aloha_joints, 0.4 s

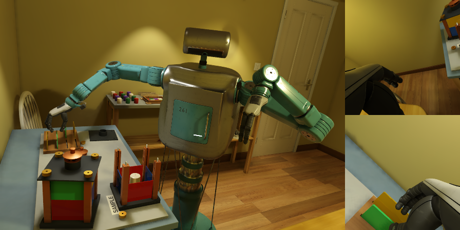R joints 104 102 -115 107 42 -48 68, 400 -602 892, 6 -5 -100, 77 -64 7, 27, tips 15 26 125, 24 68 126, 6 68 126. L joints 61 66 -17 143 76 -109 58, 379 285 1100, 0 0 -100, -100 0 0, 96, tips 15 12 123, 21 -106 124, 4 -106 125. Torso joints 290. Base. Camera 1226 361 1384, -88 -37 -29, -42 90 11
[1.068, 1.144, -0.305, 2.500, 1.320, -1.897, 1.013, 1.00, 0.015, 0.012, 0.123, 0.021, -0.106, 0.124, 0.004, -0.106, 0.125, 1.807, 1.776, -2.015, 1.871, 0.741, -0.836, 1.186, 0.28, 0.015, 0.026, 0.125, 0.024, 0.068, 0.126, 0.006, 0.068, 0.126, 0.290, 0.000, 0.000, 0.000]

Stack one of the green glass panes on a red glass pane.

[1.068, 1.144, -0.305, 2.500, 1.320, -1.896, 1.013, 1.00, 0.015, 0.012, 0.123, 0.021, -0.106, 0.124, 0.004, -0.106, 0.125, 1.803, 1.772, -2.022, 1.871, 0.726, -0.834, 1.201, 0.23, 0.015, 0.030, 0.125, 0.024, 0.063, 0.126, 0.006, 0.065, 0.126, 0.290, 0.000, 0.000, 0.000]
